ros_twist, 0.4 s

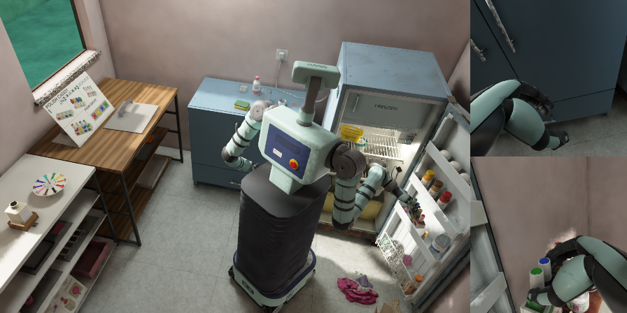R 313 -472 939, 54 -64 -55, -67 -72 18, 39, tips 13 13 105, 20 65 105, 5 64 105. L 199 414 552, 35 -32 -88, -62 -79 4, 37, tips 13 -14 104, 17 -64 105, 4 -64 105. Base. Camera -1008 -651 2125, 51 53 -67, 74 -67 3

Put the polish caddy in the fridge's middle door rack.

right_twist: {linear: {x: 0.007, y: -0.005, z: -0.005}, angular: {x: 0.00, y: 0.01, z: 0.00}}
right_gripper: {position: 0.024}
right_thumb: {thumb_x: 0.000, thumb_y: 0.000, thumb_z: 0.000}
right_index: {index_x: 0.000, index_y: 0.000, index_z: 0.000}
right_middle: {middle_x: 0.000, middle_y: 0.000, middle_z: 0.000}
left_twist: {linear: {x: 0.004, y: -0.003, z: 0.000}, angular: {x: 0.00, y: 0.01, z: 0.00}}
left_gripper: {position: 0.037}
left_thumb: {thumb_x: 0.000, thumb_y: 0.000, thumb_z: 0.000}
left_index: {index_x: 0.000, index_y: 0.000, index_z: 0.000}
left_middle: {middle_x: 0.000, middle_y: 0.000, middle_z: 0.000}
cmd_vel: {linear: {x: 0.001, y: 0.000}, angular: {z: 0.001}}
